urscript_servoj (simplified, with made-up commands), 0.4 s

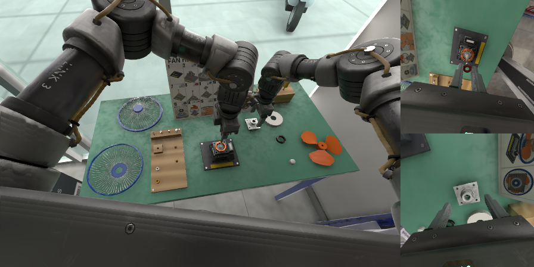R joints 89 12 -127 61 -56 16 40, 627 -204 74, 0 0 -100, 97 26 0, 78. L joints 99 -8 -110 93 -68 8 116, 451 -43 184, 0 0 -100, -97 -26 0, 19. Torso joints 815. Camera 119 7 696, 53 6 -85, 11 -99 0
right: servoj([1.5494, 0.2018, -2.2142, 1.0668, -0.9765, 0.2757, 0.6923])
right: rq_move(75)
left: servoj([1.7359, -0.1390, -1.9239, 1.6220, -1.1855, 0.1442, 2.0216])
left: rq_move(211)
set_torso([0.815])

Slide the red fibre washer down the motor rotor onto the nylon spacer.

right: servoj([1.5336, 0.1929, -2.2178, 1.0452, -0.9691, 0.2766, 0.6862])
left: servoj([1.7220, -0.1385, -1.9331, 1.6162, -1.1796, 0.1324, 2.0154])
left: rq_move(255)
